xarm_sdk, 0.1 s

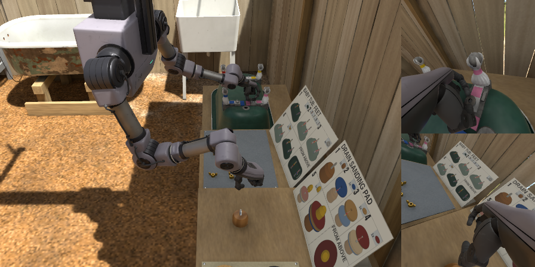R 495 -176 168, 0 0 -100, 76 66 0, 20, tips 15 22 108, 23 71 109, 5 44 74, -11 40 66, -27 38 59. L 439 617 45, 22 -17 -96, -55 -83 2, 9, tips 16 -29 108, 22 -61 110, 5 -45 64, -12 -43 57, -28 -39 52. Base. Camera 550 -1112 1111, -19 77 -60, 98 22 -3
right.set_servo_cartesian([495.1, -175.7, 168.0, 179.9, 0.1, 130.9])
right.set_gripper_position(181)
right.move_thumb(15.3, 21.7, 108.3)
right.move_index(23.1, 70.6, 109.2)
right.move_middle(5.0, 43.6, 74.2)
right.move_ring(-11.3, 40.0, 65.8)
right.move_little(-27.0, 37.5, 59.1)
left.set_servo_cartesian([439.4, 617.3, 45.4, 179.0, -16.0, -33.4])
left.set_gripper_position(79)
left.move_thumb(15.9, -28.9, 108.3)
left.move_index(22.1, -61.0, 110.2)
left.move_middle(5.0, -44.7, 64.3)
left.move_ring(-11.7, -42.6, 57.4)
left.move_little(-27.6, -39.5, 51.7)
base.move(0.0, 0.0, 0.0)

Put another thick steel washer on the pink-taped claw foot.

right.set_servo_cartesian([495.2, -175.5, 167.8, 179.9, 0.1, 130.9])
right.set_gripper_position(180)
right.move_thumb(15.4, 22.0, 108.4)
right.move_index(23.3, 70.1, 109.2)
right.move_ring(-11.4, 40.0, 65.7)
right.move_little(-27.4, 37.7, 58.7)
left.set_servo_cartesian([439.6, 617.3, 43.4, 179.1, -16.0, -33.4])
left.set_gripper_position(0)
left.move_thumb(16.9, -33.6, 106.5)
left.move_index(22.1, -56.0, 107.2)
left.move_ring(-11.6, -42.7, 57.4)
left.move_little(-27.2, -39.1, 52.1)
